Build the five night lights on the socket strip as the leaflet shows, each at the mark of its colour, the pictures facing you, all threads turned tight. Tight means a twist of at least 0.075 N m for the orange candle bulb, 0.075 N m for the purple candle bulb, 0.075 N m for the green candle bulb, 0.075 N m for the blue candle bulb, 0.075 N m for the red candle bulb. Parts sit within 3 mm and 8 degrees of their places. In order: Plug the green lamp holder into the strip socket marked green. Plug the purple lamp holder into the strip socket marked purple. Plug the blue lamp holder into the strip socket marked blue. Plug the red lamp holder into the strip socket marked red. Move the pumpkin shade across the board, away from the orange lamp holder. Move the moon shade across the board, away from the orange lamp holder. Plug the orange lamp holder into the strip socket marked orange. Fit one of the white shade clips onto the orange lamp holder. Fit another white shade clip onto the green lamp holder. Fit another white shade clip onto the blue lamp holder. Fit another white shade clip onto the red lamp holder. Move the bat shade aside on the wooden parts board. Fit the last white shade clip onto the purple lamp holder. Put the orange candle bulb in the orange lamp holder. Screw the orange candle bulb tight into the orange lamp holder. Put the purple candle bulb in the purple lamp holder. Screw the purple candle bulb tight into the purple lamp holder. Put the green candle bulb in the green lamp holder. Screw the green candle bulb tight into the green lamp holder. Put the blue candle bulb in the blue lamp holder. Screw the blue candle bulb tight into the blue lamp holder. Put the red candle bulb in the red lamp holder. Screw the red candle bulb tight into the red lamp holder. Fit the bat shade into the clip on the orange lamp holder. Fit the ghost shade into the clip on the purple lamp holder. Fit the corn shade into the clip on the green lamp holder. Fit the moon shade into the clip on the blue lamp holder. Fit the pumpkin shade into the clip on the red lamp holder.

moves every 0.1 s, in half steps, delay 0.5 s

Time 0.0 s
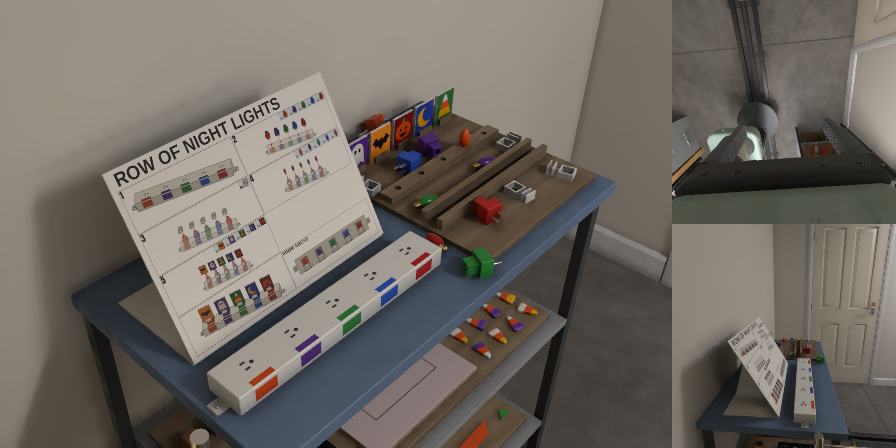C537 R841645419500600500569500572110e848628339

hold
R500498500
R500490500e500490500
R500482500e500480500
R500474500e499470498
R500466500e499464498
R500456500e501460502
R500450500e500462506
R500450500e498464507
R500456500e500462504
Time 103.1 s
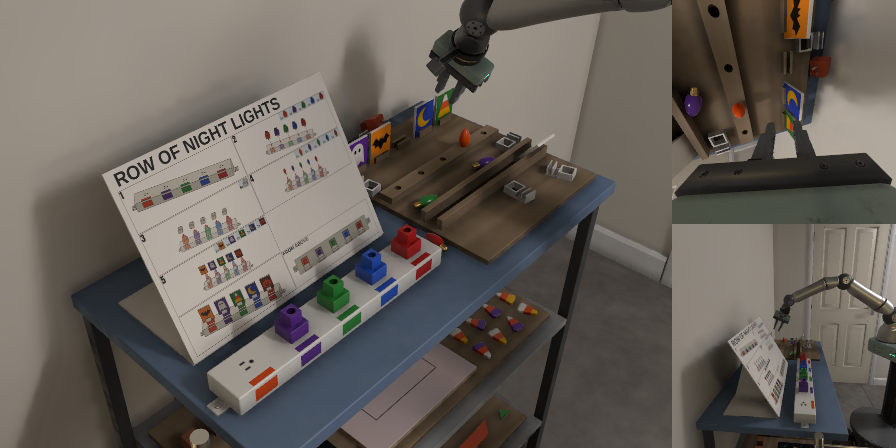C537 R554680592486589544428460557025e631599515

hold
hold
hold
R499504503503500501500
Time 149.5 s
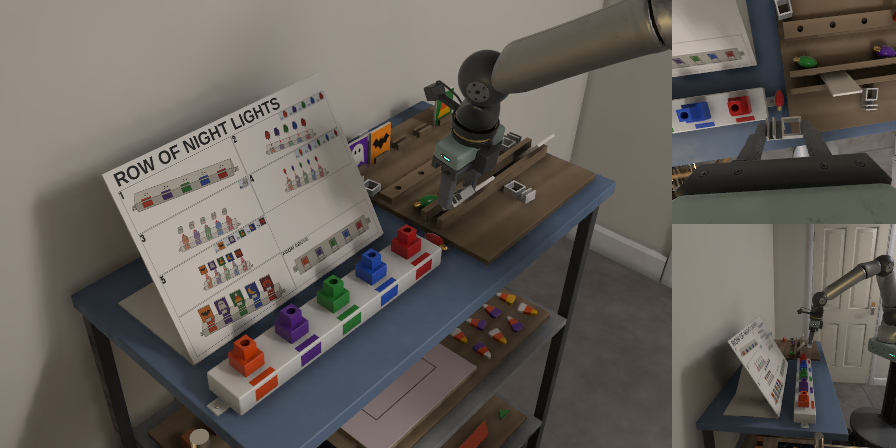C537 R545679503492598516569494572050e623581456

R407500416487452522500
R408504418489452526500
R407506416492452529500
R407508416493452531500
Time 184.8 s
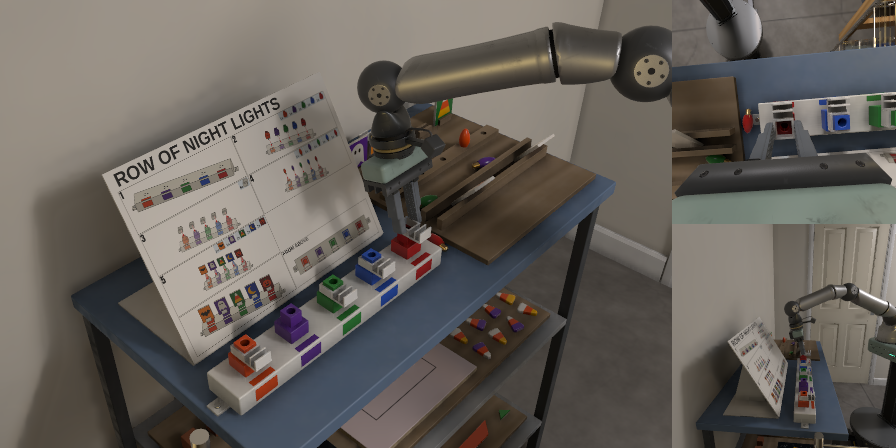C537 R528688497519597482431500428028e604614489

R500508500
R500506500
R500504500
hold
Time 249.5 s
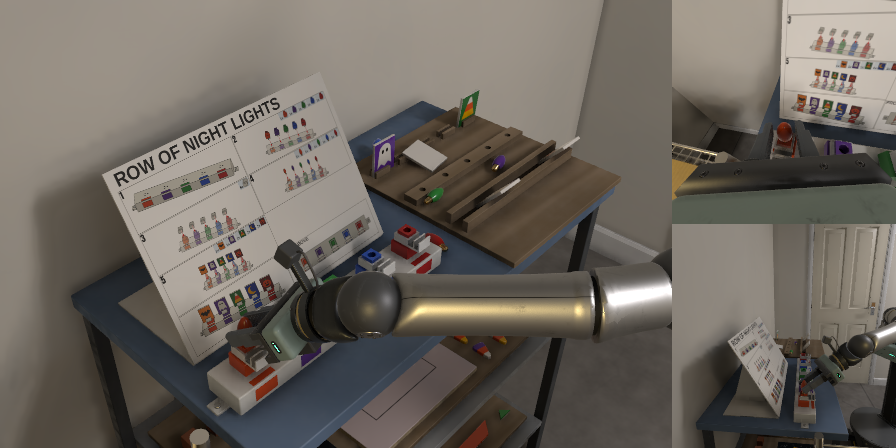C537 R467685436426556537545500589030e601646414

R500498494499460498500e483456622
R499492496500460500500
R500496496500458500500e484498596
R497498499500442500500
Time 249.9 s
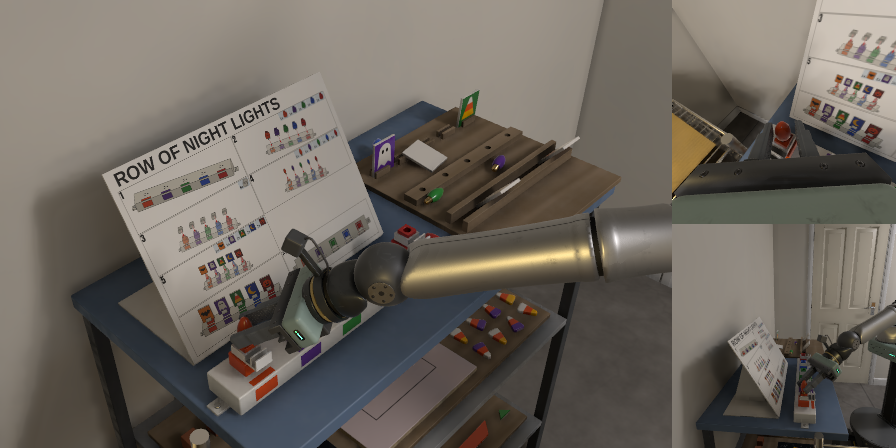C537 R467685436419556515518500598030e602627420

R499500496498424501500
R501500504497432499500
R505502502499450498487
R504504500500472500500
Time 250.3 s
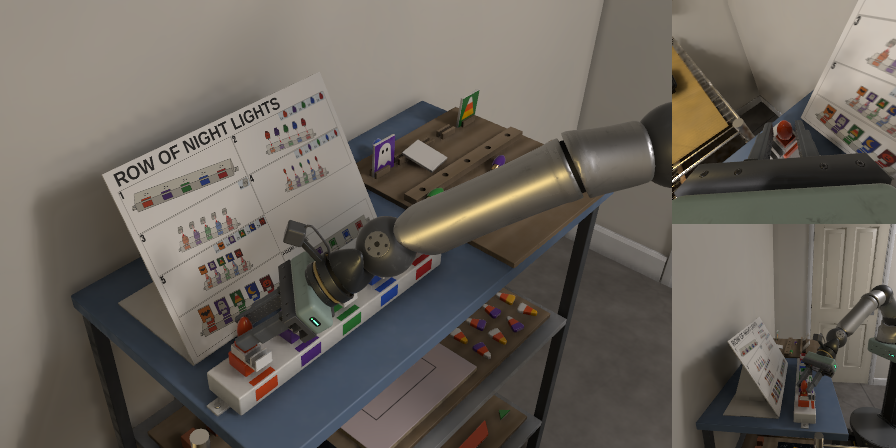C537 R467685435418556491489500599030e598616445

R501506504500490500500
hold
hold
R501506504500508500500
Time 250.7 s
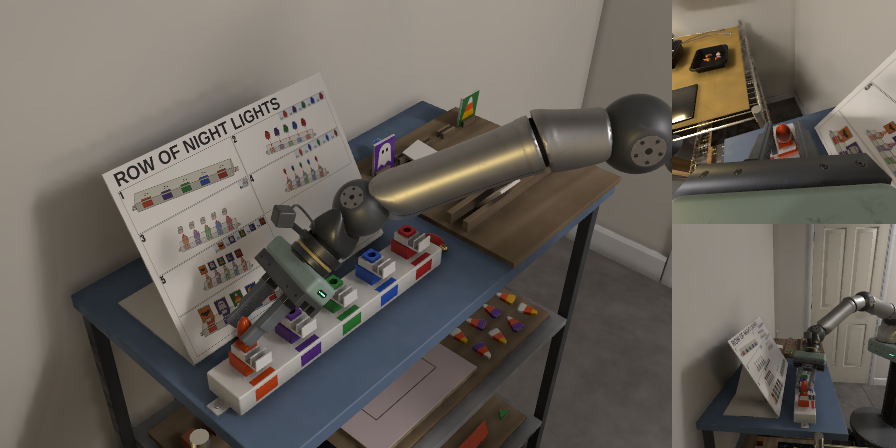C537 R467684434430556455446500584030e594626462

R500506504502518499500
R500506504501534497500
R500506504501548497500
R501508504501558497500
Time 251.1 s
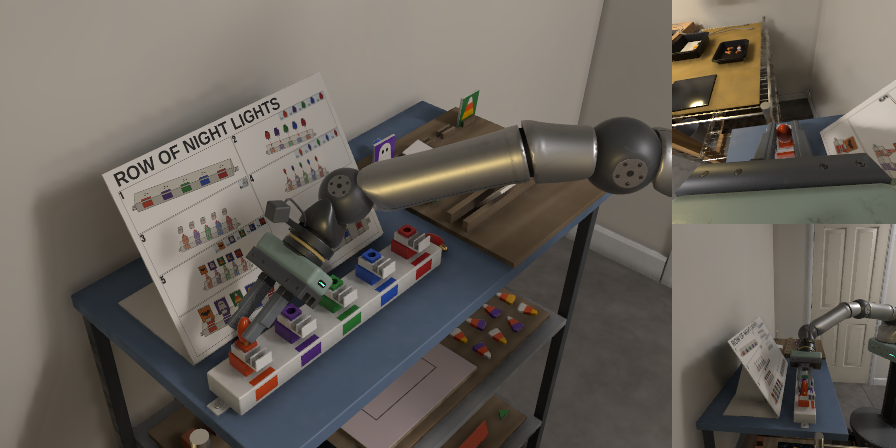C537 R468684433439556444432500573021e592634463

R501508504501562497500
R502510506501554497500
R504510505499544498500
R504512505499540498500e514522387
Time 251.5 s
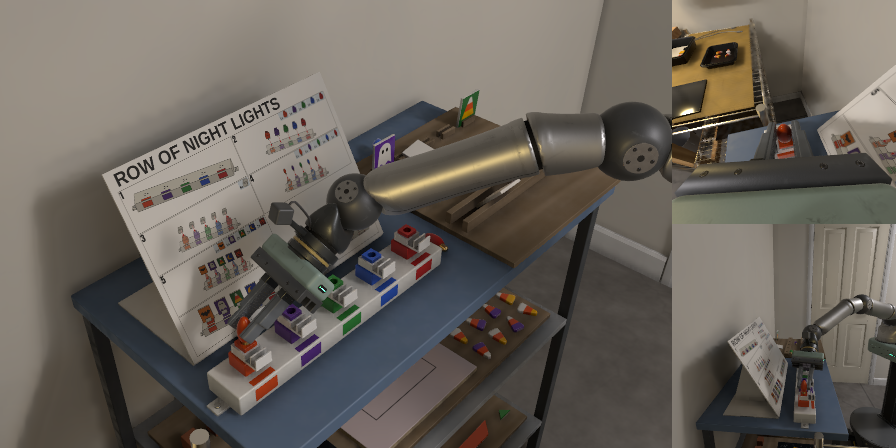C537 R467684434432555452443500582021e594626462

R504512505501538497500e516546380
R503510503501538497500e516568382
R503510503499538498500e515582400
R503508503499540498500e510592425
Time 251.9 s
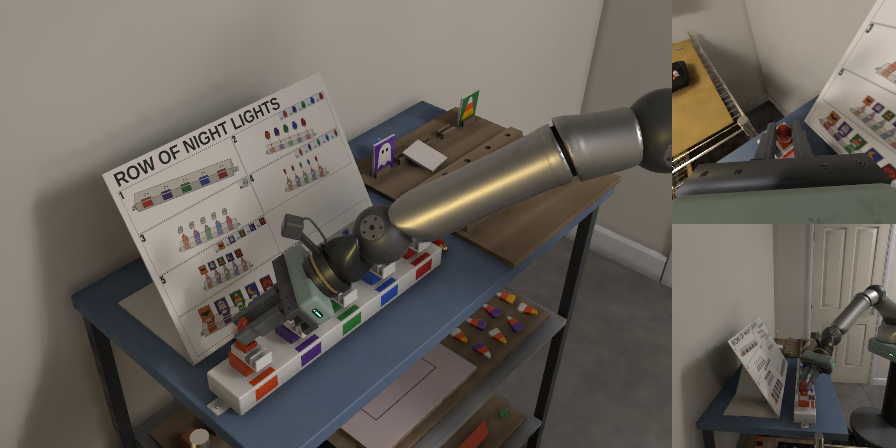C537 R467684434418556485482500598021e598616447

R501506504499544498500e502600456
R503506501500550500500
R502506499502542499500
R502506499502530499510
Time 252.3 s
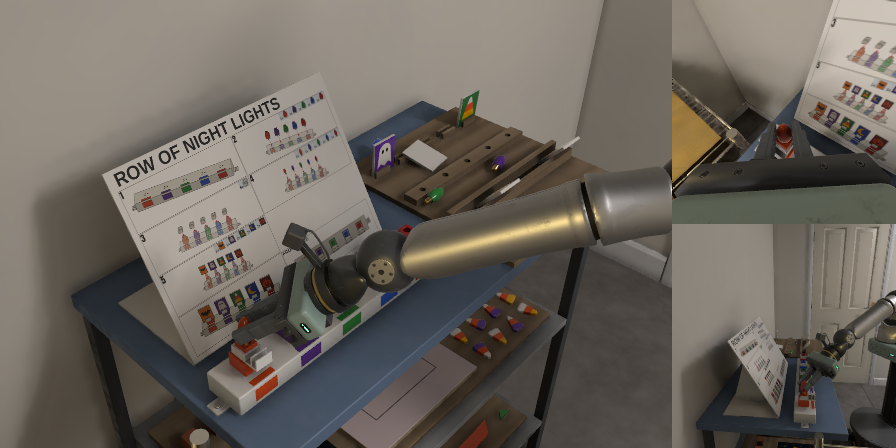C537 R467684435417556509510500599021e601624423

R502508499500516500500
hold
R499496498498486501500
R498496501498472501500
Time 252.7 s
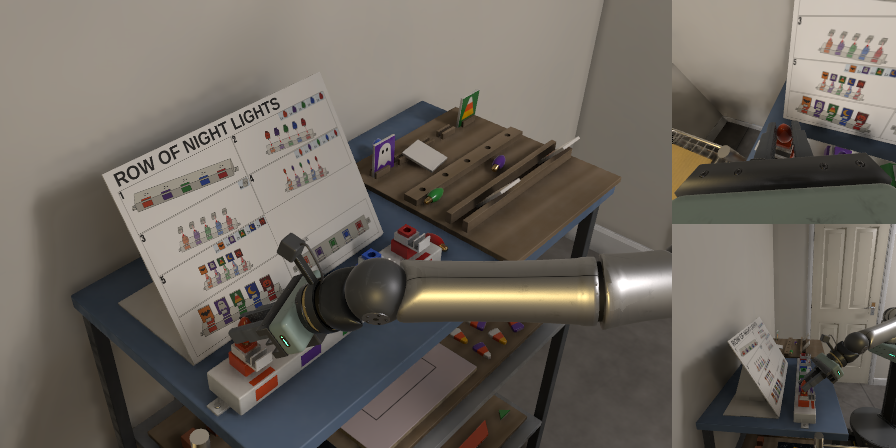C537 R467684436425556535542500591021e601644413

R501500497500464500500
R499502498500460500500
R500502500500458500500
R502502499500458500500
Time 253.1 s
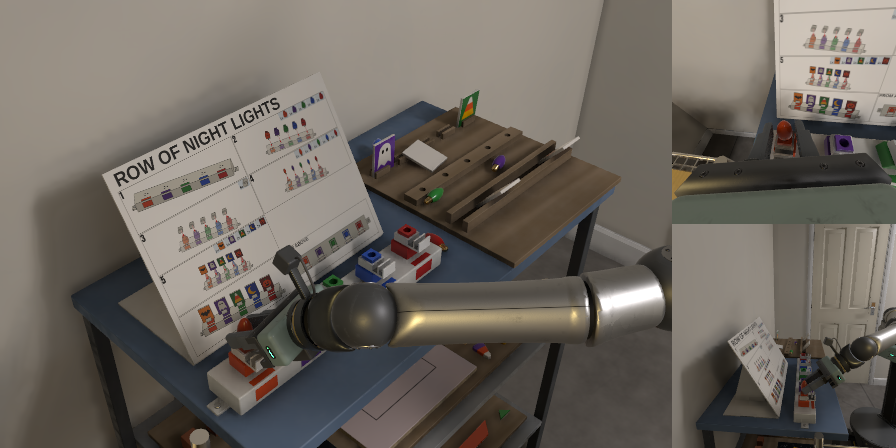C537 R468685436431556545554500584031e598651418

R500502496500458500500e487412589
R500500494502460499500
R500498494502460499500
R499494496499460498500e484472618
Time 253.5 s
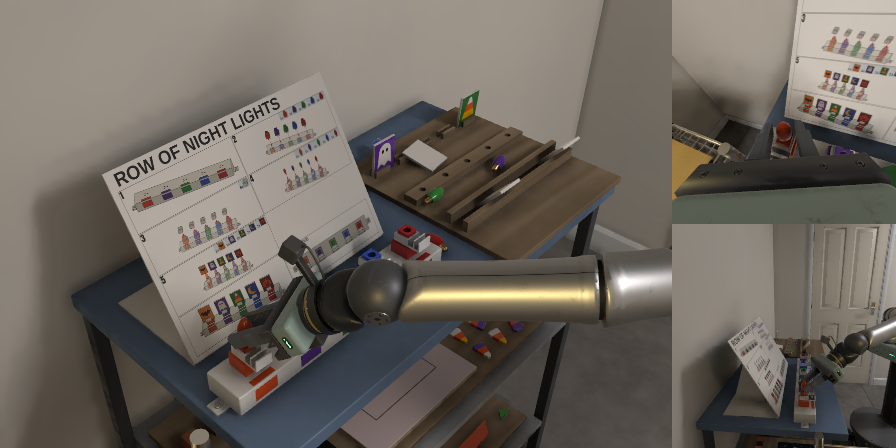C537 R467685436421556526531501595031e602638413

R497494499497460499500e488494595
R500500494500446500500
R499500496498426501500
R501500502498428501500
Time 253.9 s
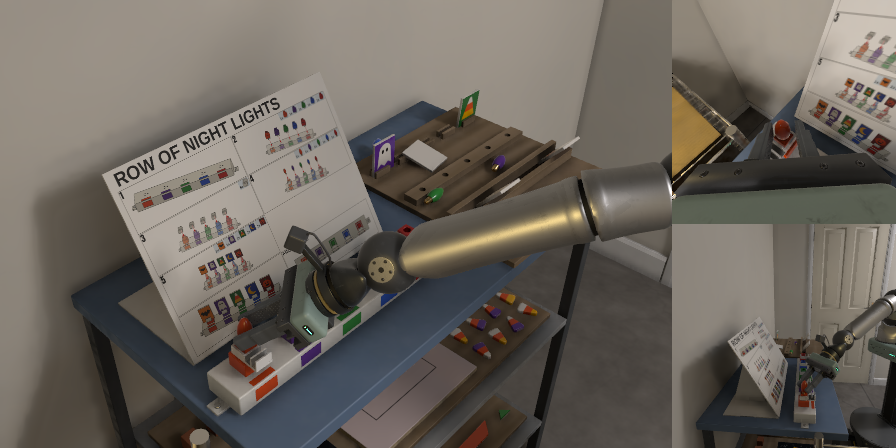C537 R467686435417556504505500600031e600620430

R503504503500446500487
R504502500500468500500
R503504503499486498500
hold
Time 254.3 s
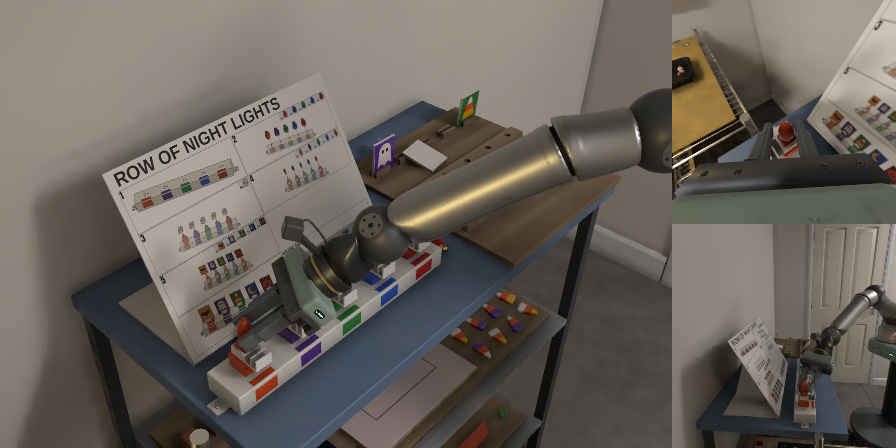C537 R467685433422556474468499595031e597617453

hold
R501504502500500500497
R501504502500500500497
hold
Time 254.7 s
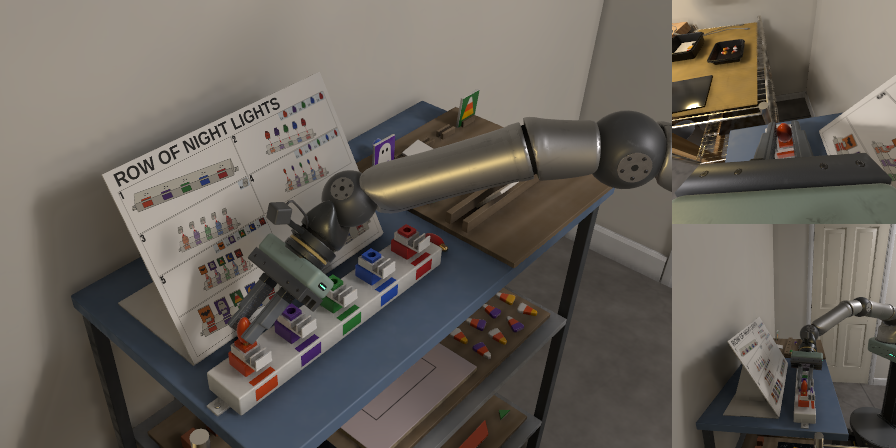C537 R468684433438556445433499574021e592632463

hold
R501506502501510497500
R500508504501522497500
R500508504501538497500
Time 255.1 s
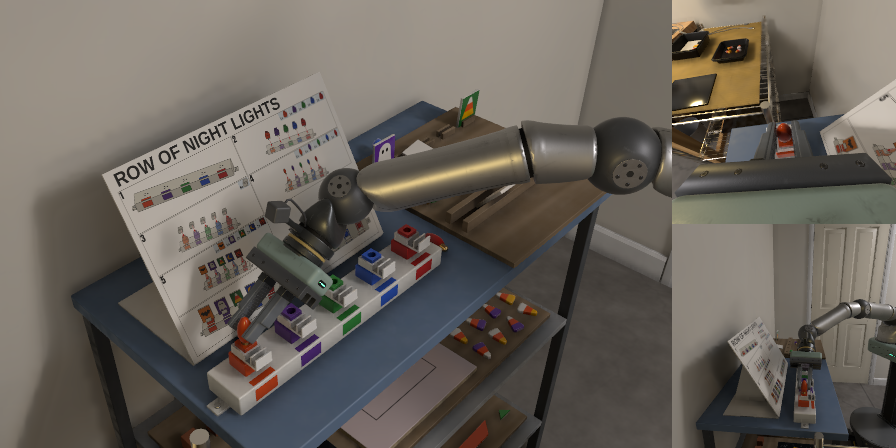C537 R468684433439556443432500573021e592634463

R500508504501552497500
R501508504501558497500
R502510506501560497500
R502510506501552497500
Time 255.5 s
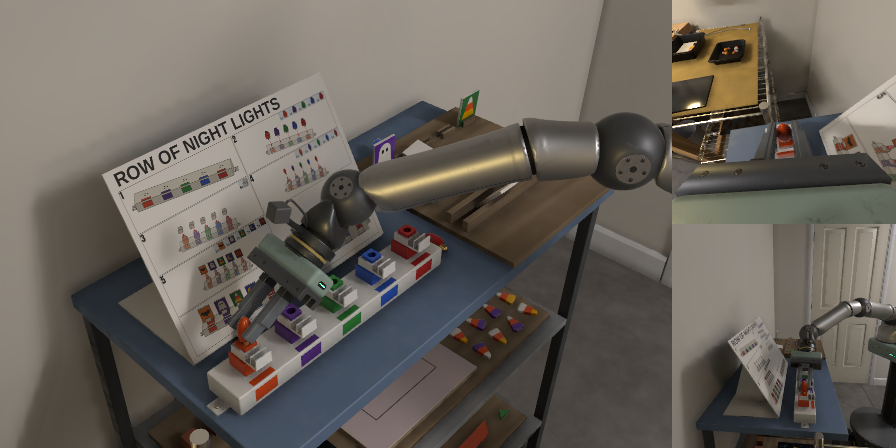C537 R467684434436556447436500577021e592632463

R504512505501544497500
R504512505499540498500
R502512506499538498500e515552385
R502512506501538497500e513574394
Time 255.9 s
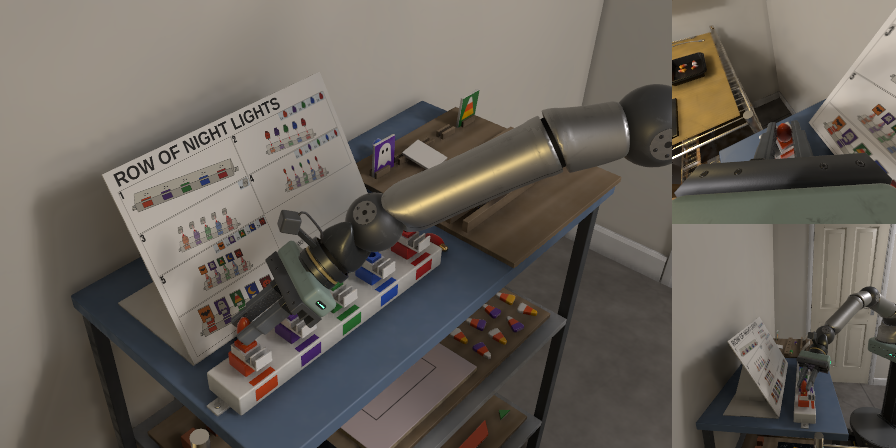C537 R467684434421556474469500595021e596618456

R501510504502540499500e513584411
R501508504502542499500
R501508504499548498500
R503506501500550500500
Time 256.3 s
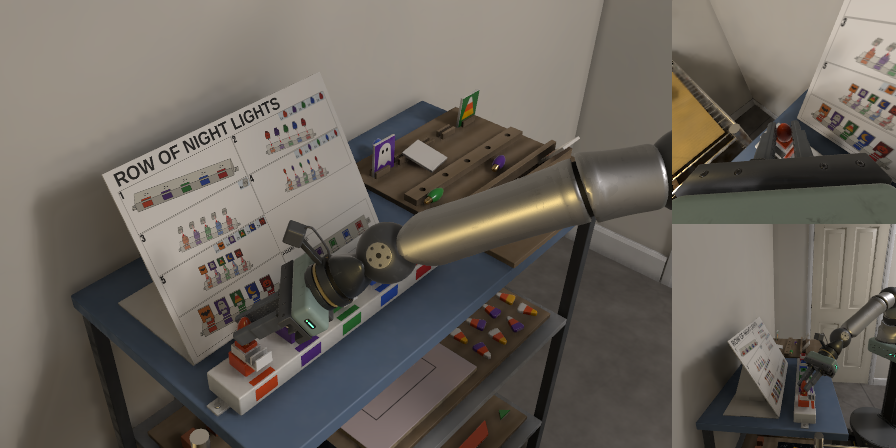C537 R467685435417556501502501600021e600619432

R503508501502538499500
R503508501500524500509
R503508501500512500500
hold
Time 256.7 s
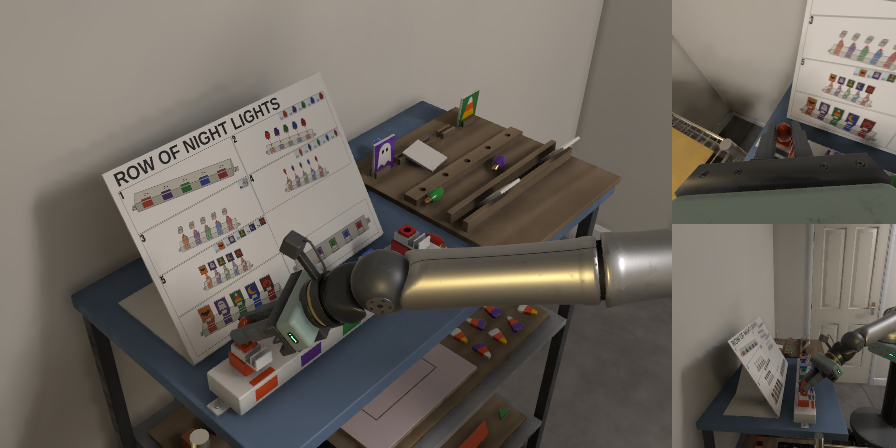C537 R467685436422556526531500595020e602635414

hold
R498498501500496500500
R497498499500482500500
R499498496498470501500
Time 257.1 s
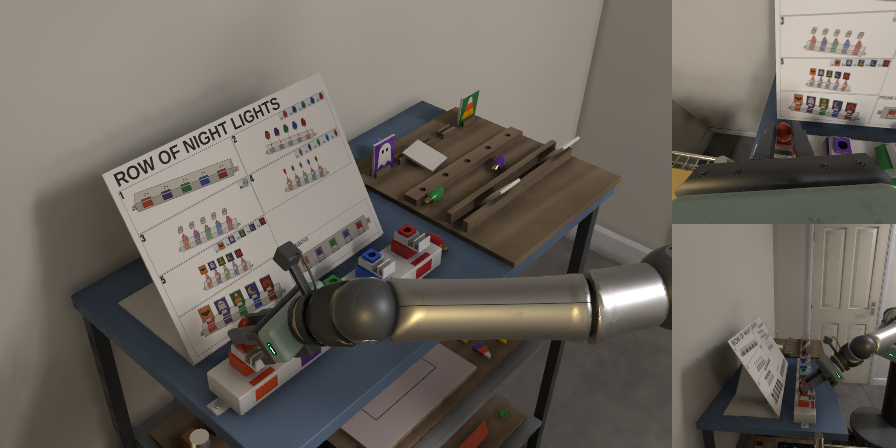C537 R468685436431556545554500584029e599649417

R500500496498462501500
R500502500500458500500
R500502500500458500500
R501502497500458500500e491410566
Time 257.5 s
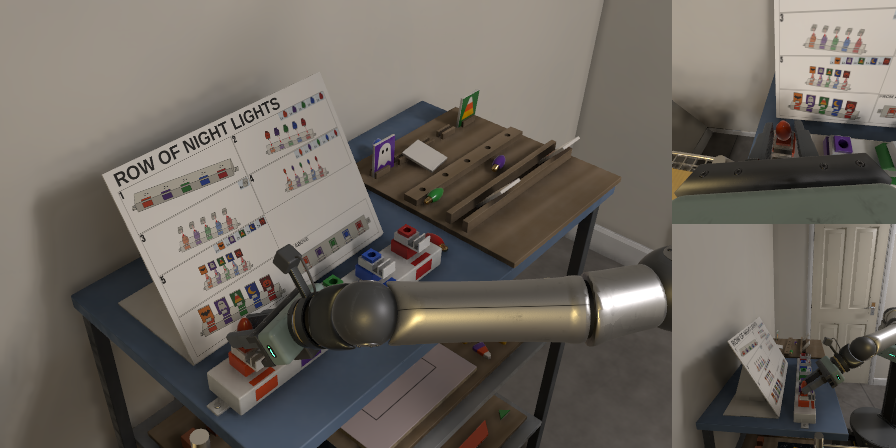C537 R468686436430556545554499584029e599650418

R500502496499460498500
R500500496501460497500
R499496496500458500500e483452622
R499494496500458500500
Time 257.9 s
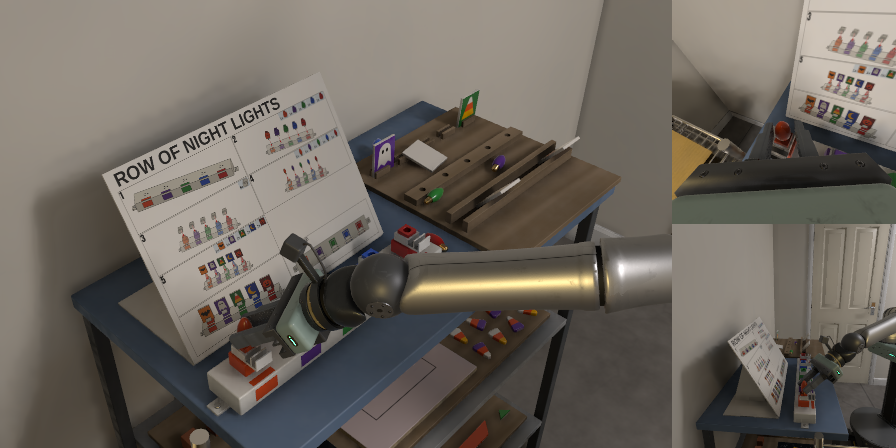C537 R467686436420556521525500597029e602637413

R500498494500456500500
R500500494498438501500
R499500498497422499500
R501500504498434501500
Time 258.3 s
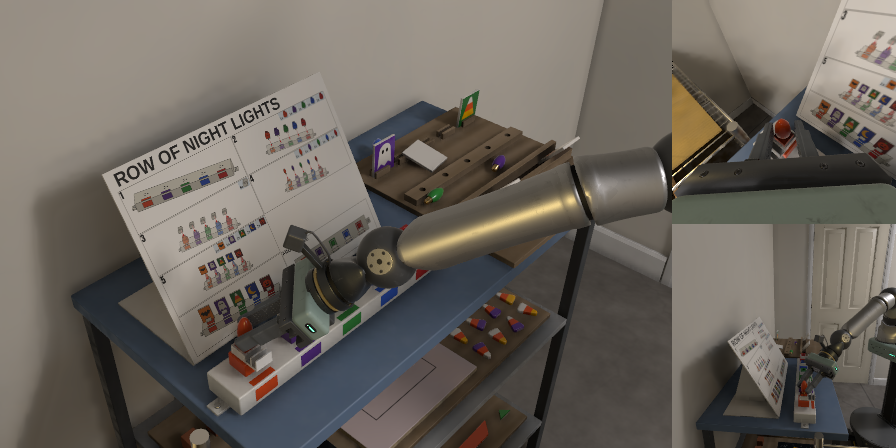C537 R467686435418557496495500600029e600619432

R504504500500456500488
R504504500499476498500
hold
hold
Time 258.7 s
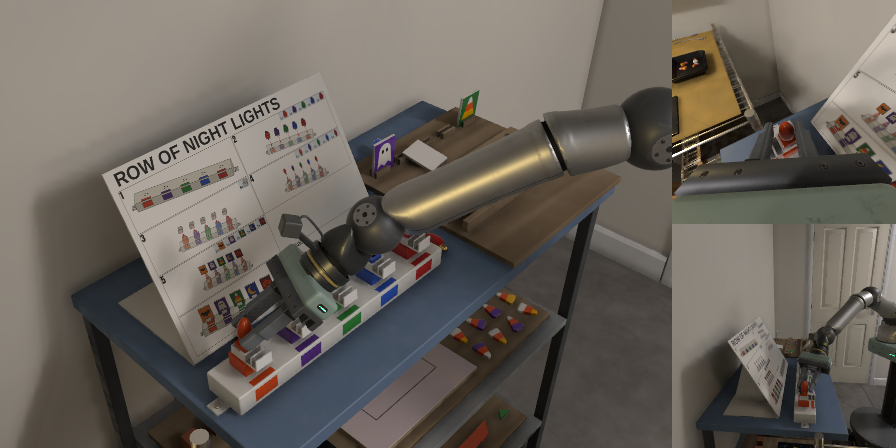C537 R468685433423556470463500593029e596618454

R501504502500502500500
R501504502500510500500
R501504502501520497500
R499504503501536497500
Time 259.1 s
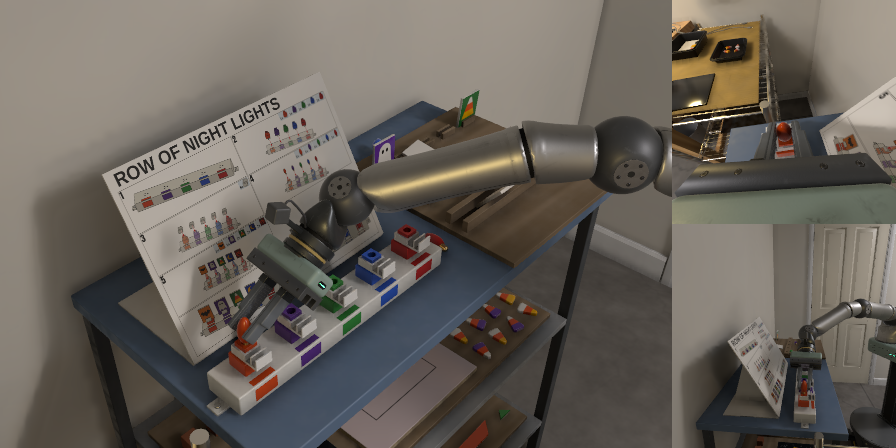C537 R468685434439556444433500574021e592633463

R500506504502550499500
R501506504502558499500
R501508504501560497500
R502508506501552497500
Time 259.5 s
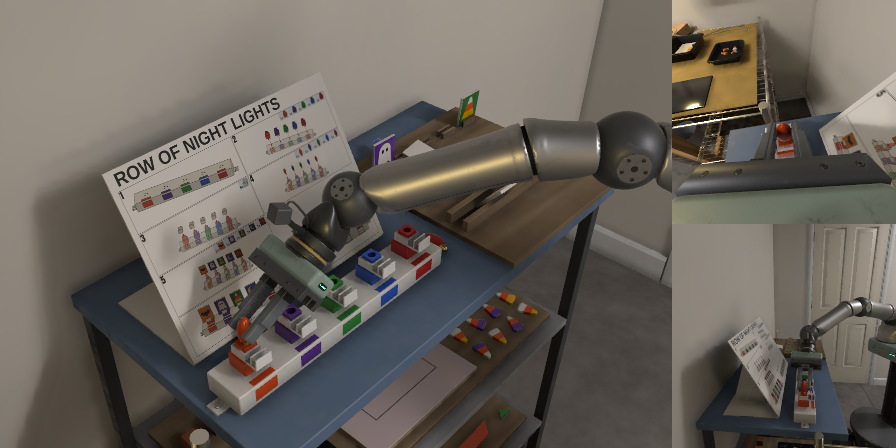C537 R468685434437555446435500576020e592631462

R502510506499542498500
R502510506499538498500e514530387
R502510506501538497500e515554383
R501508504501538497500e515576389
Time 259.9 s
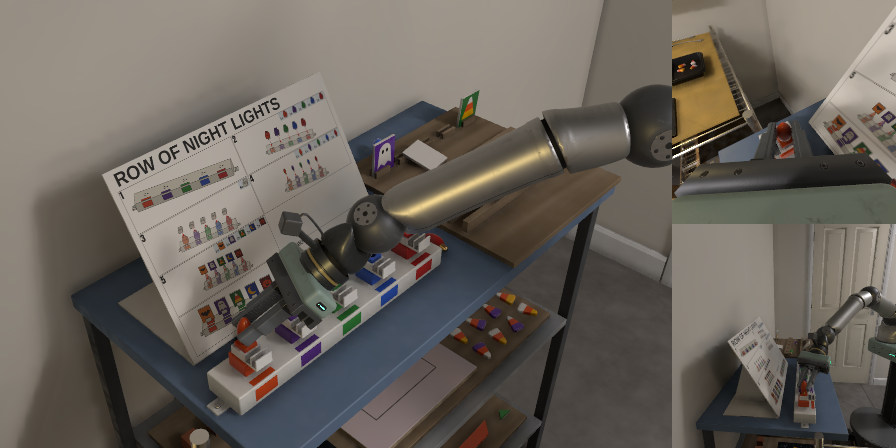C537 R467685434422556471464500593020e596618455

R501508504502540499500e513590407
R501506504502542499500
R501504504500548500500
R503504501500548500500
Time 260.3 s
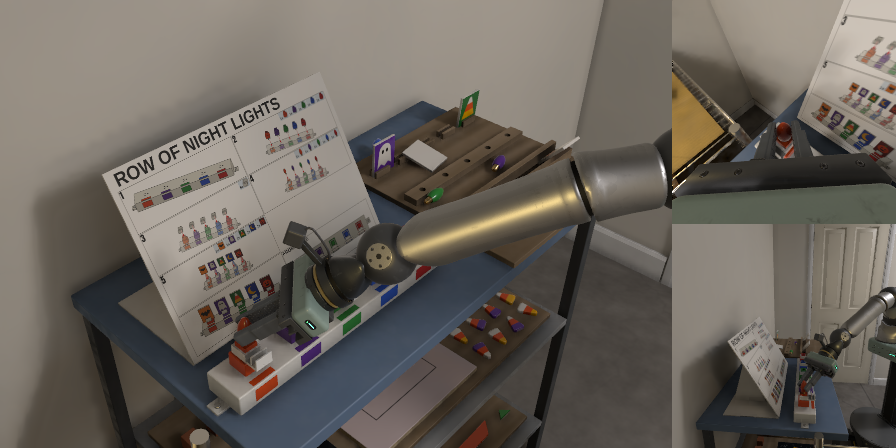C537 R467685435417556501502500600020e600619433

R502506499502538499500
R502506499502524499510
R502506499500512500500
hold
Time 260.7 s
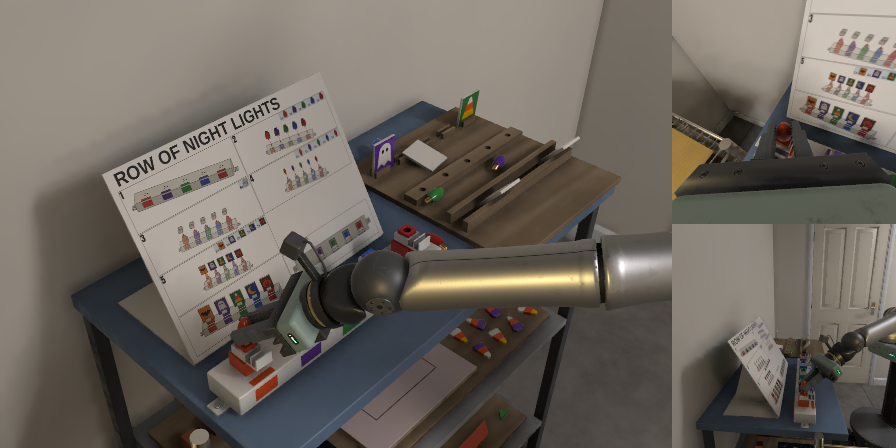C537 R467685436422557526532500595020e602636413

hold
hold
R500500500
hold
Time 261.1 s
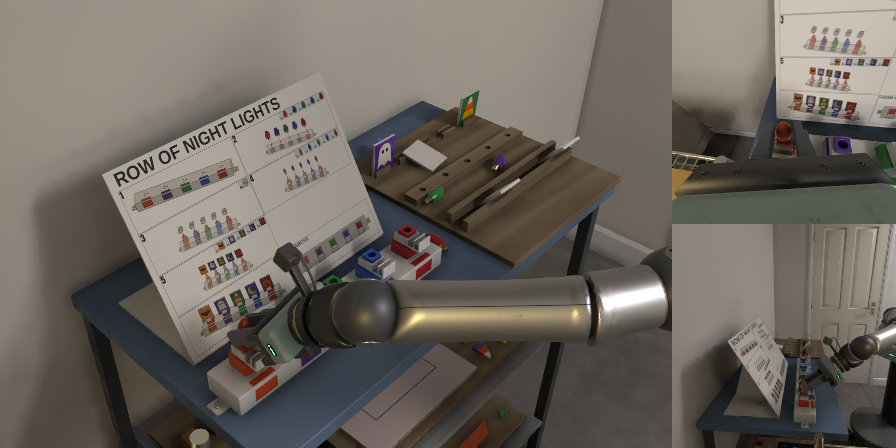C537 R468685436431556545554499584031e599650417

hold
R497498499500484500500
R497496497500468500500
R500498496500462500500
R500502500500460500500
R500502500500460500500
R501502497500458500500
